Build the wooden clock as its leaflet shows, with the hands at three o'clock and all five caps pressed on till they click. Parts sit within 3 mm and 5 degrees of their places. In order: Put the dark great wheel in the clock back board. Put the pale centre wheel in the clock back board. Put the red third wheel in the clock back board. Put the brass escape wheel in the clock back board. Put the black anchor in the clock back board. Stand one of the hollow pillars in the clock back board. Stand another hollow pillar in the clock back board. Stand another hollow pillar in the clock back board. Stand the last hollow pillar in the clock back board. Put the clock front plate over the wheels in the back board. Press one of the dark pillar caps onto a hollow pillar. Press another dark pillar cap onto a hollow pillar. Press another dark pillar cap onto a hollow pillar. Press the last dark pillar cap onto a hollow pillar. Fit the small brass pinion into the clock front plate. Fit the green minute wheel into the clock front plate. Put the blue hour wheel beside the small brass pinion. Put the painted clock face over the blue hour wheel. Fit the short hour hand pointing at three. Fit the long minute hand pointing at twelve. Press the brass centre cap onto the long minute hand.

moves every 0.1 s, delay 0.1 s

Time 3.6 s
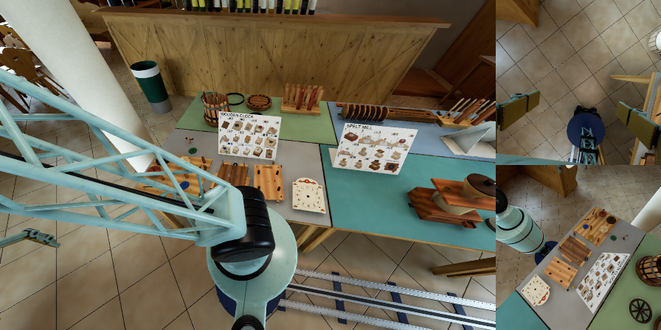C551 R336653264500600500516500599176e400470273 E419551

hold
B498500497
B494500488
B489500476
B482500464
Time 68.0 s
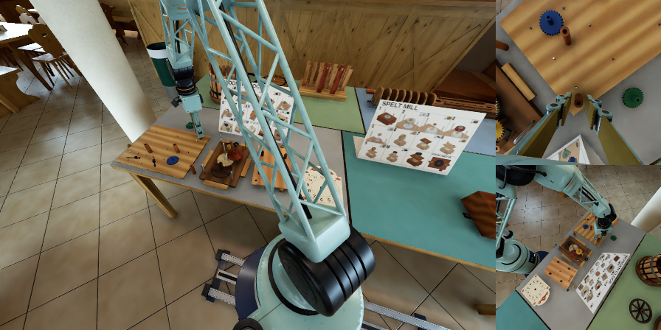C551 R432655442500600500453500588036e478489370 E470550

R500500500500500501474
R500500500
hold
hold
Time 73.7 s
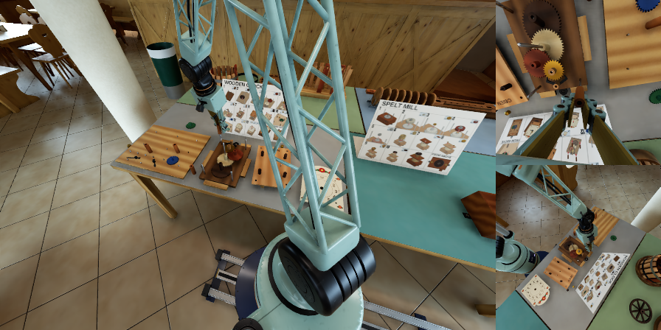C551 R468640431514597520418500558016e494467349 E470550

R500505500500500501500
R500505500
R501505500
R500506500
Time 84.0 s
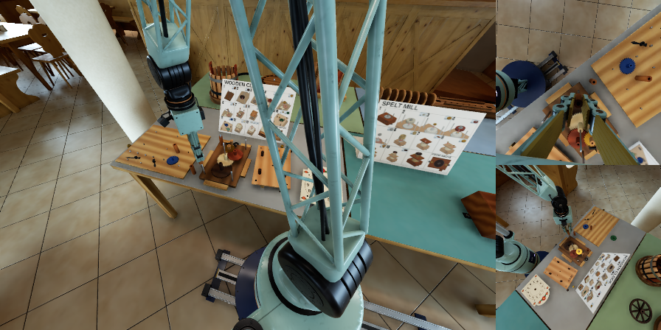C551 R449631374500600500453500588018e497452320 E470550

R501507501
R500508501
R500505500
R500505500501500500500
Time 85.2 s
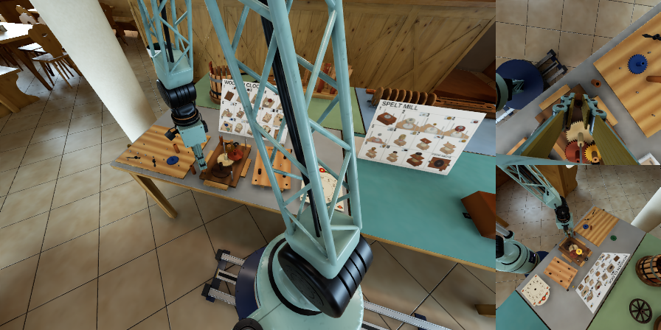C551 R450647374500600500453500588018e488459330 E470550

R500514500
R500509501
R500506500
R500503500
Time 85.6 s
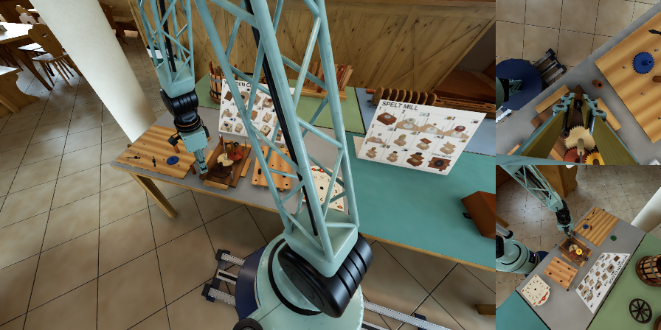C551 R450652374500600500453499588018e485462334 E470550

hold
hold
R500500500
R500500500500500500518
hold
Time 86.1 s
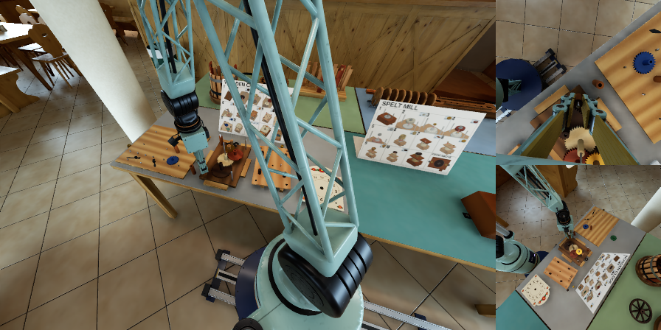C551 R450653374500600500453499588018e484462334 E470550

hold
hold
R500499500
R500493500
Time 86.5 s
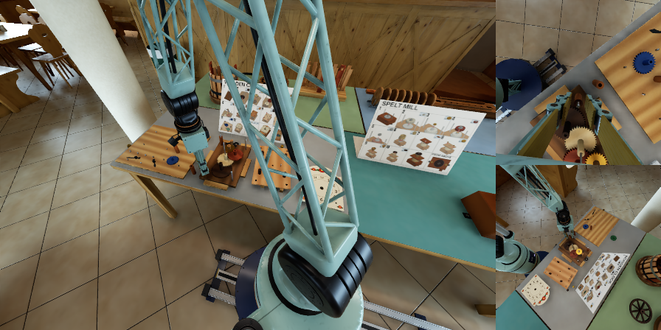C551 R450653374500600500453499588036e484462334 E470550

R500485500
R500479500
R500477500
R500476500
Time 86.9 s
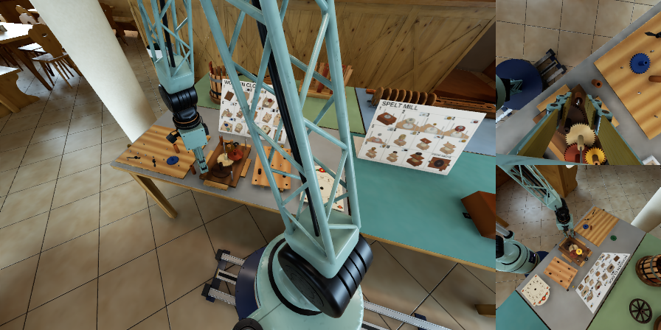C551 R450648374499600501453499588036e487459331 E470550

R499476500
R493479502499502500500
R486485504499504500500
R478497508499506499500
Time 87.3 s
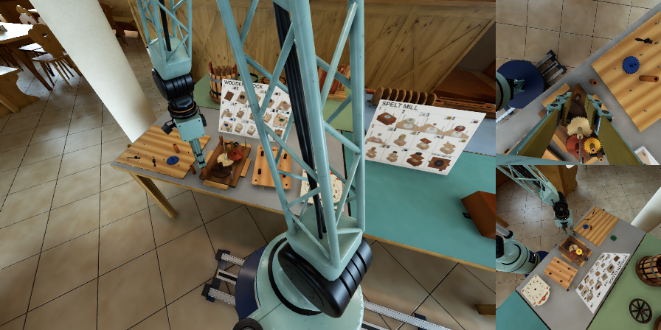C551 R449638374499600501454499589036e493455325 E470550

R473507509500506499500
R473514509500506500500
R478513506500505501500
R484510505
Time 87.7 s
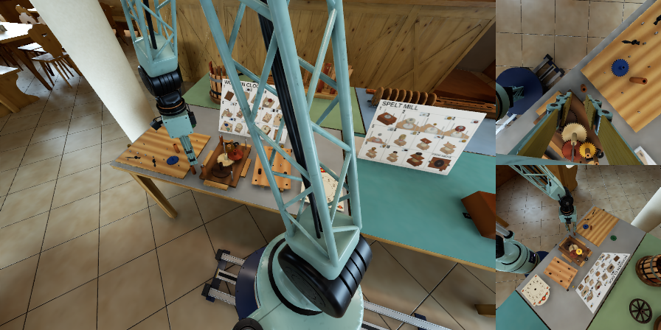C551 R439639377501600500461500592036e486459328 E470550

R489506504501501501500
hold
R499501500
R500500500500500501500
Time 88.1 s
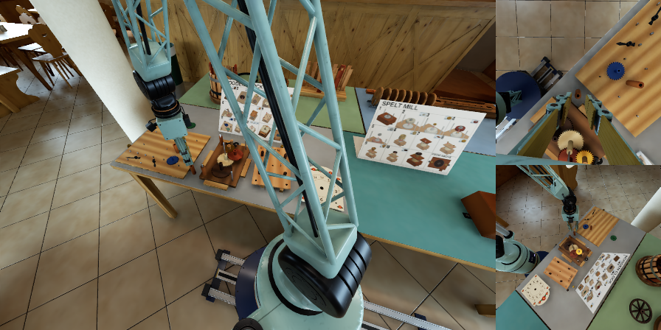C551 R434642379501600500464500593036e482461330 E470550

R500500500
hold
R500502500
R500507500
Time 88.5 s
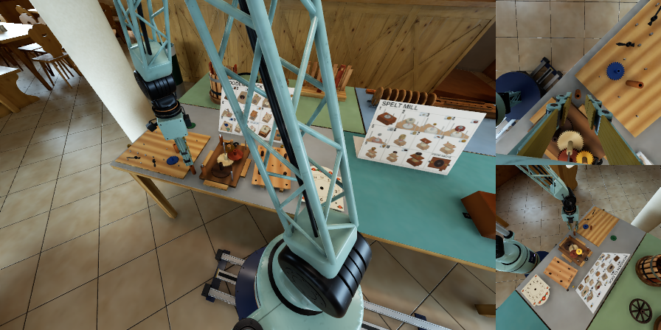C551 R434642379500600500464500593036e482461330 E470550

R501514499
R501521499500501500500
R501525500
R500525500
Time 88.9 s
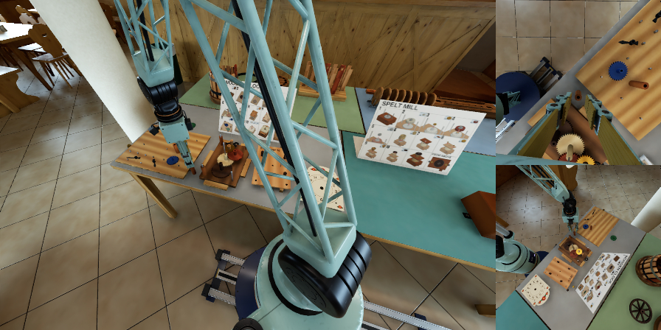C551 R434647379500600500464500593036e479464333 E470550

R500522500
R500516500
R500511500
hold
